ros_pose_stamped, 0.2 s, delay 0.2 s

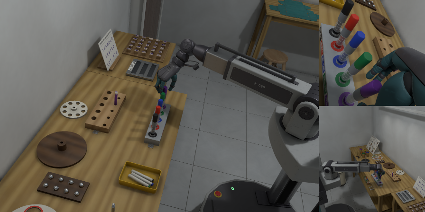R 601 -240 132, -1 0 -100, 81 59 -1, 42, tips 15 19 122, 24 76 123, 6 76 123, -9 31 78, -18 32 70. Camera 711 992 1021, -6 -78 -62, -99 -3 13
pose: {position: {x: 0.6009, y: -0.2399, z: 0.1321}, orientation: {x: -0.452, y: -0.892, z: 0.002, w: 0.003}}
gripper: {position: 0.0421}
thumb: {thumb_x: 0.0150, thumb_y: 0.0190, thumb_z: 0.1224}
index: {index_x: 0.0241, index_y: 0.0761, index_z: 0.1227}
middle: {middle_x: 0.0063, middle_y: 0.0761, middle_z: 0.1229}
ring: {ring_x: -0.0086, ring_y: 0.0312, ring_z: 0.0785}
little: {little_x: -0.0181, little_y: 0.0319, little_z: 0.0700}

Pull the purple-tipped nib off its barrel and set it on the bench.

pose: {position: {x: 0.6006, y: -0.2396, z: 0.1106}, orientation: {x: -0.452, y: -0.892, z: 0.003, w: 0.003}}
thumb: {thumb_x: 0.0151, thumb_y: 0.0190, thumb_z: 0.1224}
index: {index_x: 0.0240, index_y: 0.0762, index_z: 0.1227}
middle: {middle_x: 0.0062, middle_y: 0.0757, middle_z: 0.1228}
ring: {ring_x: -0.0086, ring_y: 0.0311, ring_z: 0.0773}
little: {little_x: -0.0178, little_y: 0.0321, little_z: 0.0706}
